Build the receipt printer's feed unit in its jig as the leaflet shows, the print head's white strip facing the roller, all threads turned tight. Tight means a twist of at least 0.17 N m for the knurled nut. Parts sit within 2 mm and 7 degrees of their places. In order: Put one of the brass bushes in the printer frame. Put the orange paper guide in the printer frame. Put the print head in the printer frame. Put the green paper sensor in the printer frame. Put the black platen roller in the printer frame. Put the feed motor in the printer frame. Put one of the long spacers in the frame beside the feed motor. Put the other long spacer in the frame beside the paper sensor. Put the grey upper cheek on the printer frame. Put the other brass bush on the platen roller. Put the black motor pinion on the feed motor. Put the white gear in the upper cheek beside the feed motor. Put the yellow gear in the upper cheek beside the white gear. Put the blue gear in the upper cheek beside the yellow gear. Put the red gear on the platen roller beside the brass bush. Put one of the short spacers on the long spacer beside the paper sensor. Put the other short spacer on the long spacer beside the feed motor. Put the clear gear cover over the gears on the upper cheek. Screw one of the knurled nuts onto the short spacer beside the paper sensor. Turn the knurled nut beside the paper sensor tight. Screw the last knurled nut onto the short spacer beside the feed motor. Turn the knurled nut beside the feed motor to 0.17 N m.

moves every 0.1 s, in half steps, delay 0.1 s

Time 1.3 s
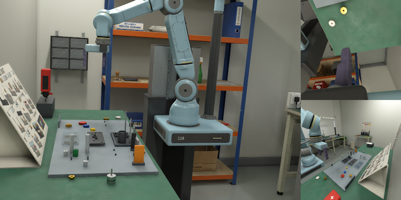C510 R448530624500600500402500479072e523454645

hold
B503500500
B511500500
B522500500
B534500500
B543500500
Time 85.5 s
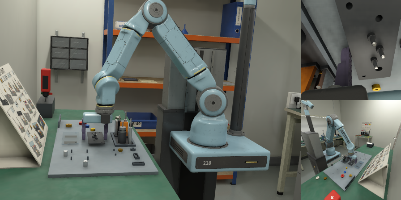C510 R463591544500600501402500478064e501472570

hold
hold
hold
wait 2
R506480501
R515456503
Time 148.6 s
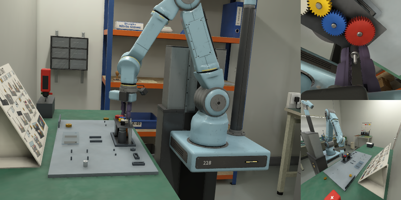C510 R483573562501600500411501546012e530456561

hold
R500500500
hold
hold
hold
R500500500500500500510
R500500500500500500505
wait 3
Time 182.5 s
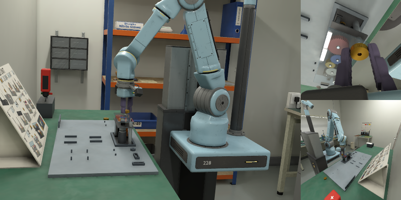C510 R479568561500600500574499568024e533456554

R496500511500614500500
R499500511500612500500
R500500510500612500500
R503500510500612500500
R506500511500610500500
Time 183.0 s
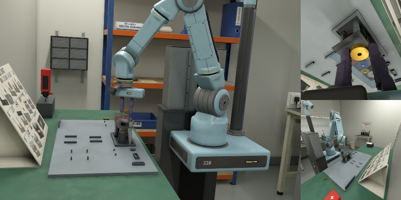C510 R479568564501600500595500468024e532457547

R508500509500612500500e500508466
R509500508500614500500e499512462
R511500504500612500500e500516453
R513500503500612500500
R513500500500610500500
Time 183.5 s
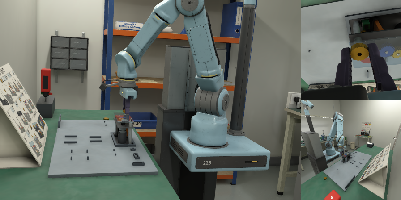C510 R481568566500600500518500402024e531460536

R512500498500610500500
R512500495500610500500
R509500495502592499500
R506500495502570499500e485560419
R505502496500540500500e486550439
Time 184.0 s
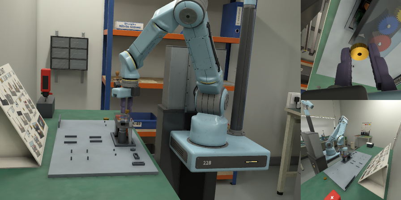C510 R484568565500600500430500428024e530470517

hold
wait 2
R500500500
hold
R502500499502498499510
R500500500502480499505
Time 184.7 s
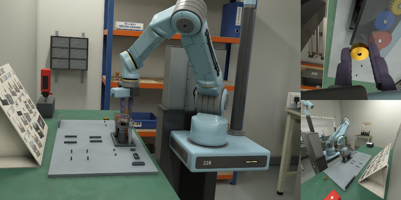C510 R484568565500600500422500437024e528476509

R498500504500456500500
R494500508499426498500
R491500508500402500500
R488500505500390500500e508448582
R487500503500388500500
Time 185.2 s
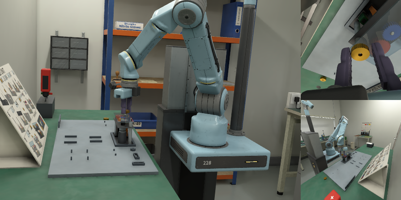C510 R483568566501600501464501407029e530469519

R484498500500388500500
R486498496500388500500
R489500493499388498500
R490500490499390498500
R493500488500390500500
